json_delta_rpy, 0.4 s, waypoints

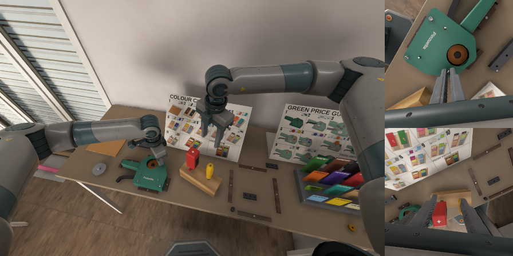R 508 -99 259, 0 0 -100, -78 -62 0, 58. L 527 128 68, 0 0 -100, 88 48 0, 8. Base. Camera 135 -5 763, 65 -4 -76, -6 -100 0

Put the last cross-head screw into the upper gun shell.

{"right": {"position": {"x": -0.5, "y": 0.5, "z": 0.5}}, "left": {"position": {"x": 0.2, "y": 0.2, "z": -6.9}, "rotation": {"roll": 0.1, "pitch": 0.3, "yaw": 0.5}, "grip": 0.00}, "base": {"forward": 0.0, "left": 0.3, "turn_left": 0.0}}
